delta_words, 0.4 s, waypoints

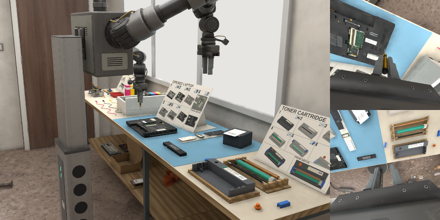R 195 216 1612, 0 100 0, 48 0 -88, 30. L -162 497 2269, 0 100 0, -55 0 84, 14. Base. Camera 1457, 0 24 97, 100 0 0

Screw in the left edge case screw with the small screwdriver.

R right 1 near 1 L down 1 near 1 tipaway 0 close 14 B500500499
